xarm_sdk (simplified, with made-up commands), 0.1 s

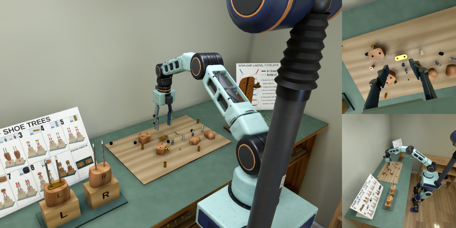R 673 -137 108, -1 2 -100, 2 -100 -2, 69. Base. Camera -309 594 811, 69 -55 -47, -61 -79 3
arm.set_servo_cartesian([672.8, -136.8, 107.6, -179.0, 0.5, 1.1])
arm.set_gripper_position(423)
base.move(0.0, 0.0, 0.0)

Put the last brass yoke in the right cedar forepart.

arm.set_servo_cartesian([676.5, -146.9, 92.6, -179.4, 0.0, 1.0])
